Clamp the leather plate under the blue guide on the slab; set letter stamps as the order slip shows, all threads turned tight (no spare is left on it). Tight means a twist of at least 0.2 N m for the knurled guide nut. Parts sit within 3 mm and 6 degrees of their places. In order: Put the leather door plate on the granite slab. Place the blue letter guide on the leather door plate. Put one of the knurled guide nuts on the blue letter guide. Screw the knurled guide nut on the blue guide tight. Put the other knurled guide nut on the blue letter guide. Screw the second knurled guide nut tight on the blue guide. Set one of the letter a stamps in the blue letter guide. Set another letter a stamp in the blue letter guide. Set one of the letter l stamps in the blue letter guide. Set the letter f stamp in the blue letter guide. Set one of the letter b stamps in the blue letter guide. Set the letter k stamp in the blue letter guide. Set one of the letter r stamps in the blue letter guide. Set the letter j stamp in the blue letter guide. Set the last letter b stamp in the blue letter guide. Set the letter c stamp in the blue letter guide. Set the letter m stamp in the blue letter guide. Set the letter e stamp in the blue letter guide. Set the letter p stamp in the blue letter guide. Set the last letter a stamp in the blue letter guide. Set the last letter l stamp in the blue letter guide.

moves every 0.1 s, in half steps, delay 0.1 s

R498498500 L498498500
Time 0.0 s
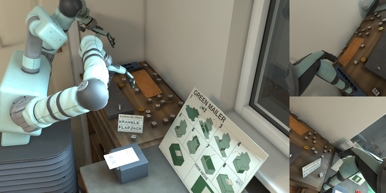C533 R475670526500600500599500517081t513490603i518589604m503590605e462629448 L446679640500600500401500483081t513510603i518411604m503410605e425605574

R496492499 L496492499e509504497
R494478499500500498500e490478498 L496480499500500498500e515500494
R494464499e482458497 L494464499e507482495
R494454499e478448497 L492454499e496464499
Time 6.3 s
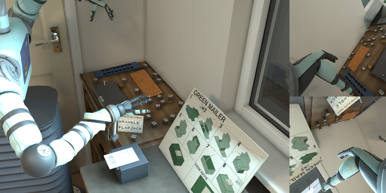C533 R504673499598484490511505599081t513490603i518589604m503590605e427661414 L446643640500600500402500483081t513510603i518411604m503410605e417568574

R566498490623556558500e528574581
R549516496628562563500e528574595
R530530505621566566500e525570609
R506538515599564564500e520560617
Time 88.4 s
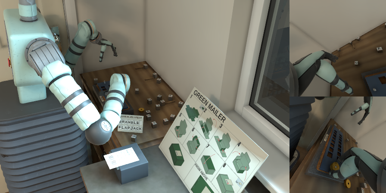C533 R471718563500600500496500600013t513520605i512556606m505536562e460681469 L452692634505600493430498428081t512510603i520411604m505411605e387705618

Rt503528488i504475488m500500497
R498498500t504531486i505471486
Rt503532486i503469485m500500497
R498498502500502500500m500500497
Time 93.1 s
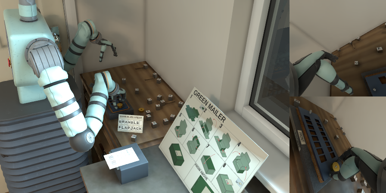C533 R471719563500600499565500576019t511517604i512561605m505538554e443696476 L452692634505600493430498428081t512510603i520411604m505411605e387705618

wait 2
R498492500
R498484500
R498480500t501499500m500499503
R498478500m500500505
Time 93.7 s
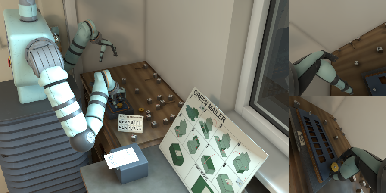C533 R471717563500600499565500576020t511517604i512562605m505537554e444696476 L452692634505600493430498428081t512510603i520411604m505411605e387705618

R498480500m500499506
Rm500500505
Rm500500502
Rm500500502
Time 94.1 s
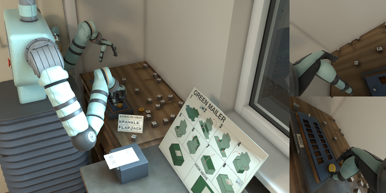C533 R471714563500600500565500576020t512517604i512562605m505537561e445696477 L452692634505600493430498428081t512510603i520411604m505411605e387705618

Rt500499500i500501500
R506494501500498500500i500502500
R518490503502492500500
R543494509500482500500t501499500
R572502515500470500500
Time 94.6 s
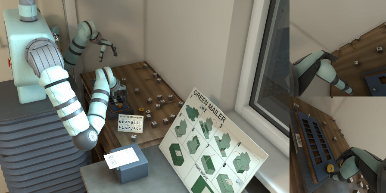C533 R473713564500600500563500578021t512516604i512563605m505536562e447695477 L452692634505600493430498428081t512510603i520411604m505411605e387705618

R588518518502464500500
R589534516502464500500
R567540513502472498500
R537540508502484498500
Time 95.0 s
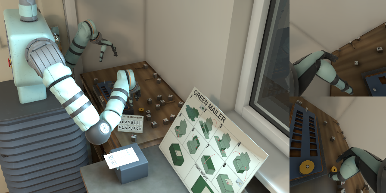C533 R490718567499600500541501591022t513515604i512564605m505536562e460687478 L452692634505600493430498428081t512510603i520411604m505411605e387705618

R514528502
R502510500
hold
hold
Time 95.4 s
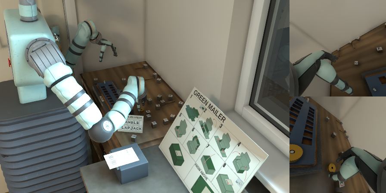C533 R496724568500600501535500594022t513515604i512564605m505536562e461687479 L452692634505600493430498428081t512510603i520411604m505411605e387705618

hold
hold
hold
R498506500498498500500t500503500i500498500
R498514500t500505500i500496500
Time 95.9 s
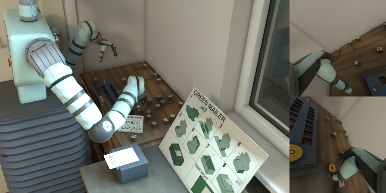C533 R496725568500600500535500594022t513515604i512564605m505536562e461687479 L452692634505600493430498428081t512510603i520411604m505411605e387705618

R498516500
R498516500t500504500i500496500
R498510502t500503500i500496500
Rt500503500
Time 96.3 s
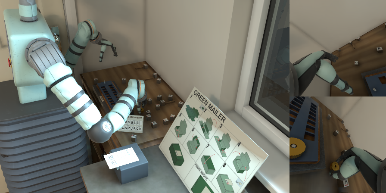C533 R496729568500600500534500594015t513520604i513560605m505536562e460688480 L452692634505600493430498428081t512510603i520411604m505411605e387705618

Rt500501500i500496500
R498496500t500503499
Rt500508498i501492498m500500498
Rt501513497i502488497m500500497
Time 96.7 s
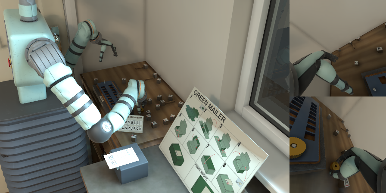C533 R496729568500600500534500594013t513521604i512558605m505536562e460688480 L452692634505600493430498428081t512510603i520411604m505411605e387705618

hold
Rt501513497i502488497m500500497
R498494502 L498496502
R498480502m500500497 L500484510500498498500e511496506
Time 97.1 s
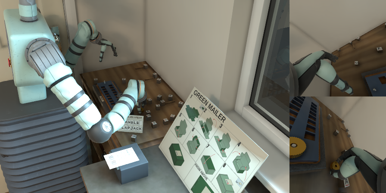C533 R496729568500600500534500594011t513523604i513557605m505536559e459688480 L452692634505600493430498428081t512510603i520411604m505411605e387705618

R493462505500496500500 L503470519501498496500e525492508
R476454523500484500500 L505454531503496494500e545486497
R457454542498468500500m500500497 L508444542503494494500e563480473
R442460562500454500500e529492545 L505450535503494494500e558476467
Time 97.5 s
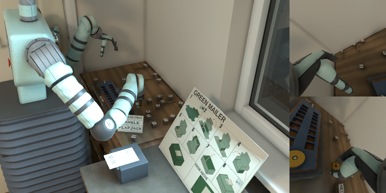C533 R492721572500600500526500597011t513523604i513557605m505536556e462686481 L453685639508600494432501427081t512510603i520411604m505411605e393703618

R428470574500446500500e529496561 L503464523e540480478
R421476579500442500500e529494573 L500480514e521490493
R421480581500440500500m500501499 L497492506
R420484583500440502500
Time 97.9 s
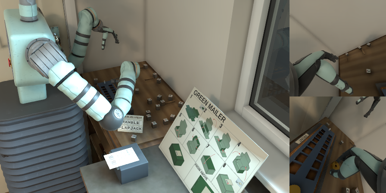C533 R477716588501600499485501599011t513523604i513557605m505537554e469685493 L454679644510599495433503426081t512510603i520411604m505411605e402699612

R420486583500440502500
R421486581500440500500
R421486579502442500500e497486607
R426488573502446502500e486486605
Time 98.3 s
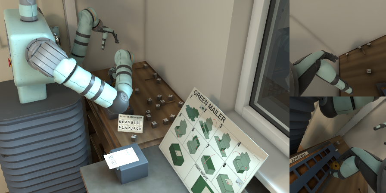C533 R460713605501600499443502582012t513523604i513557605m505537553e473681514 L454679644510599496433503425081t512510603i520411604m505411605e402699612

R435492565500452502500
R457500544500466500500
R477506521502482500500
R489504506502494500500
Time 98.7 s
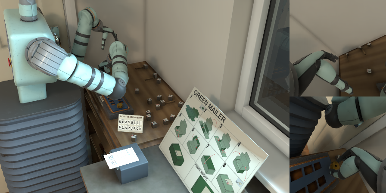C533 R448713618500600499420501560012t513523604i513557605m505537553e469678534 L454679644510599495433503425081t512510603i520411604m505411605e402699612

hold
hold
hold
hold
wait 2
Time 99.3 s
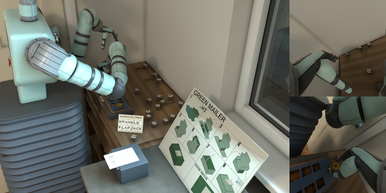C533 R447714618500600499419500559012t513523604i513557605m505537553e469678535 L454679644510599495433503425081t512510603i520411604m505411605e402699612

hold
hold
R501496496
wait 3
R498500498502500500500
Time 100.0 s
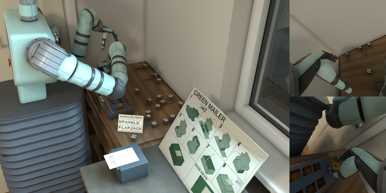C533 R447714618500600499419500559012t513523604i513557605m505537553e469678535 L454679644510599495433503425081t512510603i520411604m505411605e402699612

R500504498504500501500
R501508496506500501500
R501508496506500503500t502513497
R500508498
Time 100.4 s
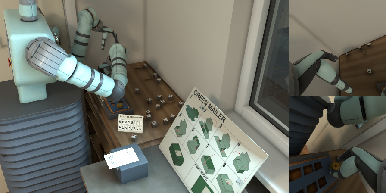C533 R448716618499600502419498559012t513523604i513557605m505537553e468680533 L454679644510599495433503425081t512510603i520411604m505411605e402699612

R498508498502500500500
R498510498
R498506498
R498502498
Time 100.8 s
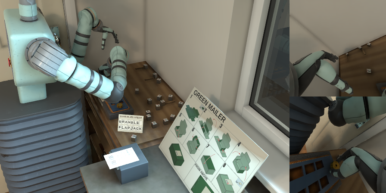C533 R448718618498600504419496559011t514524604i513558605m505537553e467681532 L454679644510599495433503425081t512510603i520411604m505411605e402699612

R498498498
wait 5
Rt500506498i501492498
Rt500501500i500499500
Rt500499500i500501500
Rt500499500i500501500
Rt500498500i500502500
Rt500497500i500502500
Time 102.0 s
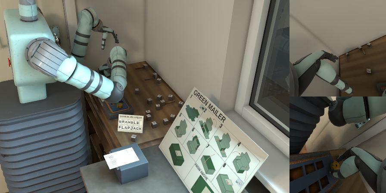C533 R448718618498600504419496559014t514522604i513560605m505537553e467681532 L454679644510599495433503425081t512510603i520411604m505411605e402699612

Rt500491500i500508500m500499503
R500496500t499490500m500499506
Ri500505500m500499506
Rm500500505
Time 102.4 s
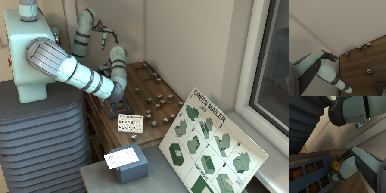C533 R448718618498600504419496559025t513514605i513567605m505536557e467681532 L454679644510599495433503425081t512510603i520411604m505411605e402699612

Rm500500504
hold
R494498501498500500500
R485498506494500497500
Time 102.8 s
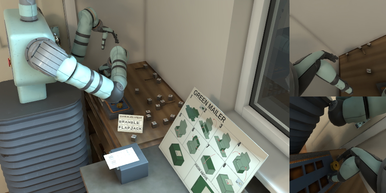C533 R448718618498600504419497559028t513511604i513567605m505536562e467681533 L454679644510599495433503425081t512510603i520411604m505411605e402699612

R477496506494500497500
R466496497
R462498494
R463498506
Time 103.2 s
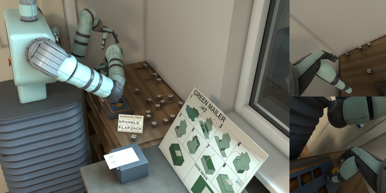C533 R442718618500600500419500559031t513508604i513567605m505536562e466681534 L454679644510599495433503425081t512510603i520411604m505411605e402699612

R470496522t500504500
R487496534t498505500
R506498537t496505500
R526498530t492504500
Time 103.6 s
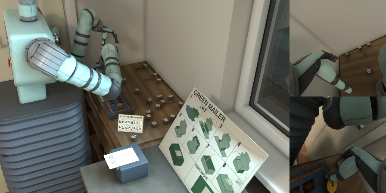C533 R437718623499600500420499560028t519511605i513567605m505536562e464681538 L454679644510599496433503425081t512510603i520411604m505411605e402699612

R539498512t490500500
R542500490500498498500t492495500
R533500471t495493500
R512496461t498494500
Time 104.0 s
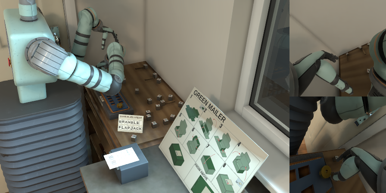C533 R445718625500600500419500559024t510515604i513567605m505536562e464678541 L454679645510599495433503425081t512510603i520411604m505411605e402699613

R490496462500500500500t502497500
R472498471t504499500
R463498488t505500500
R462496508t504502500
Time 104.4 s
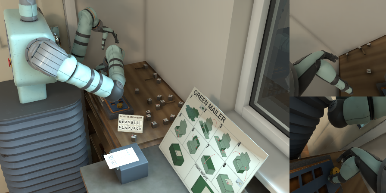C533 R442718618500600500419500559031t511509604i513567605m505536562e467680534 L454679644510599495433503425081t512510603i520411604m505411605e402699612

R472498524t502504500
R488498535
R506496537t497504500
R526496528t493504500
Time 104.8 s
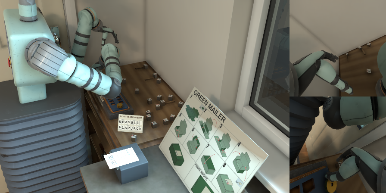C533 R437718623500600500419500559028t520511604i513567605m505536562e464680539 L454679644510599496433503425081t512510603i520411604m505411605e402699612

R539498512t492500500
R542500490t492495500
R533500471t494492500e510508475
R512498459t497491500
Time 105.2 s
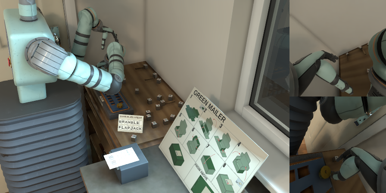C533 R445718625500600500419500559023t511516604i513567605m505536562e465678542 L454679645510599495433503425081t512510603i520411604m505411605e402699613

R490496460t499493500
R472496469t501496501
R463498488t503498501
R464498509t504501501
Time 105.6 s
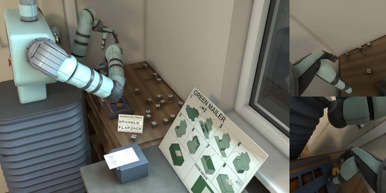C533 R442718618500600500419500559032t509507604i513567605m505536562e466681534 L454679644510599495433503425081t512510603i520411604m505411605e402699612

R472498524t503504500
R488498537t501506500
R506496537t497508500
R526496530t493508500
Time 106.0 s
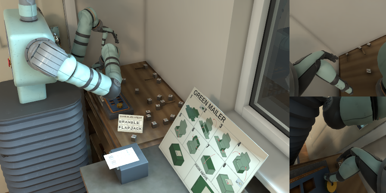C533 R437718623500600500419500559032t523507605i513567605m505536562e464681539 L454679644510599496433503425081t512510603i520411604m505411605e402699612

R538498516t488504499
R541500494t489497499
R533500473t490492500
R515498458t495490500
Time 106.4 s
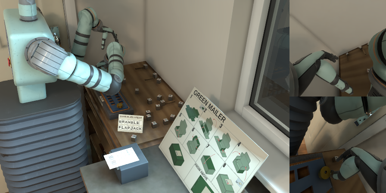C533 R444718625500600500419500559020t511519603i513567605m505536562e464678542 L454679645510599495433503425081t512510603i520411604m505411605e402699613

R492496458t498492500
R472496471t501494500
R463498488t503498501
R462498508t504501501
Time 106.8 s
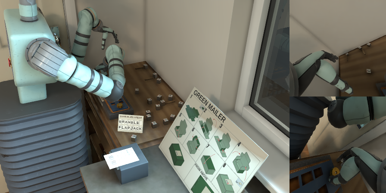C533 R442718618500600500419500559032t508507604i513567605m505536562e466681535 L454679644510599496433503425081t512510603i520411604m505411605e402699612

R472498526t504504501
R488498537t502508501
R506498537t498510500
R525498532t493510500
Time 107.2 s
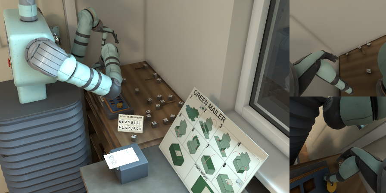C533 R437718623500600500419500559033t522506605i513567605m505536562e464680539 L454679644510599496433503425081t512510603i520411604m505411605e402699612

R538498516t490506500e498492514
R541500494t489498500
R533500473t490493500
R517500458t494490500
